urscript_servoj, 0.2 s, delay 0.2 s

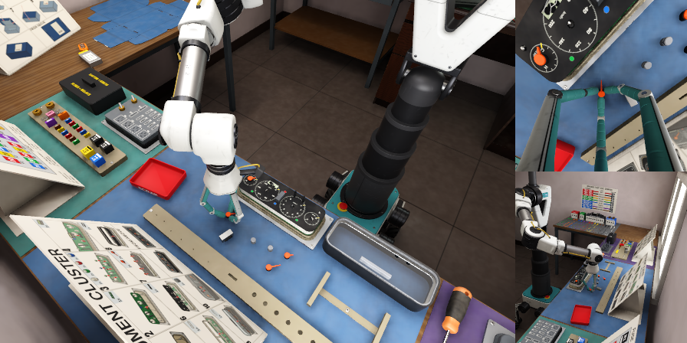R joints 68 46 -87 79 -104 74 -161, 555 -239 11, 0 -1 -100, 96 28 0, 13, tips 0 -12 199, 12 7 198, -11 6 199. Torso joints 397. Base. Camera 811 62 684, -49 -38 -79, -62 78 0
servoj([1.1882, 0.8011, -1.5219, 1.3838, -1.8159, 1.2883, -2.8084])
rq_move(236)
set_thumb([0.000, -0.012, 0.199])
set_index([0.012, 0.007, 0.198])
set_middle([-0.011, 0.006, 0.199])
set_torso([0.397])
set_base([0.000, 0.000, 0.0000])

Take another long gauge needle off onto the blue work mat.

servoj([1.2005, 0.8096, -1.5185, 1.4026, -1.8110, 1.3049, -2.8007])
rq_move(225)
set_thumb([0.000, -0.016, 0.199])
set_index([0.015, 0.008, 0.199])
set_middle([-0.014, 0.008, 0.199])
set_base([0.000, 0.000, -0.0002])
